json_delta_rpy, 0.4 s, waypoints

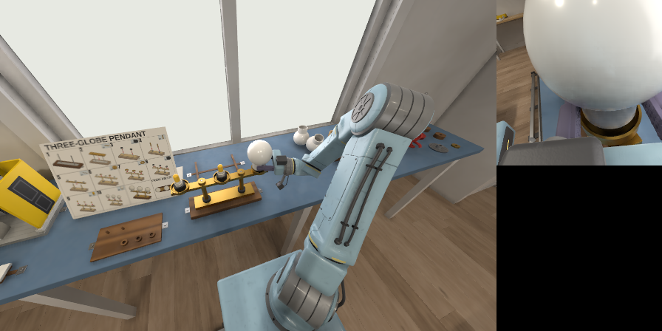R 431 -25 1042, 29 96 0, 96 -29 1, 50. Base. Camera 18 159 1478, 69 -23 -69, -32 -95 0

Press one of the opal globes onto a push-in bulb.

{"arm": {"position": {"x": 0.0, "y": 0.1, "z": -14.5}, "rotation": {"roll": 0.0, "pitch": -0.1, "yaw": -0.1}, "grip": 0.44}, "base": {"forward": 0.0, "left": -0.1, "turn_left": 0.0}}
